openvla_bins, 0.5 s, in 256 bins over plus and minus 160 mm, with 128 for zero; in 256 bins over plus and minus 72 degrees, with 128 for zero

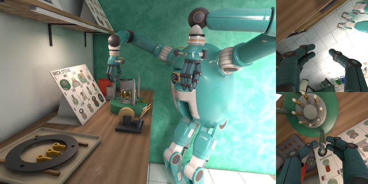R -147 -77 1099, -3 97 24, -60 18 -78, 20, tips 0 -19 145, 12 18 146, -12 18 146. L 198 -23 658, -4 97 23, 67 -14 73, 35, tips 0 27 145, 12 -25 146, -12 -25 147. Base. Camera 386, 4 -97 -24

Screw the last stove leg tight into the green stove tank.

127 127 128 131 29 103 41 128 128 128 128 128 128 128 128 128 128 128 128 128 128 128 71 128 128 128 128 128 128 128 128 128 128 128 128
